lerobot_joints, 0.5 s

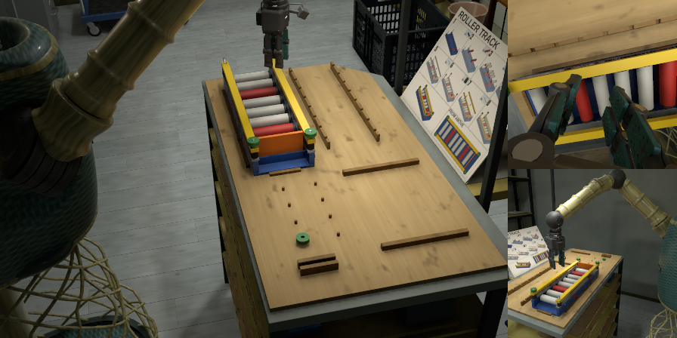R joints 134 6 44 91 -38 -61 96, 745 78 179, -1 1 -100, -69 -72 0, 40. Torso joints 630. Base. Camera 11 -1339 989, 33 73 -60, 89 -45 -5
{"j1.pos": 133.9, "j2.pos": 6.1, "j3.pos": 43.7, "j4.pos": 91.5, "j5.pos": -38.4, "j6.pos": -60.7, "j7.pos": 95.8, "grip.pos": 36, "t1.pos": 630.4, "forward.pos": 0.0, "left.pos": 0.0, "turn_left.pos": 0.0}

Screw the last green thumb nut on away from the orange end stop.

{"j1.pos": 136.8, "j2.pos": 18.5, "j3.pos": 41.8, "j4.pos": 104.7, "j5.pos": -46.4, "j6.pos": -59.2, "j7.pos": 80.9, "grip.pos": 36, "t1.pos": 631.4, "forward.pos": 0.0, "left.pos": 0.0, "turn_left.pos": 0.0}
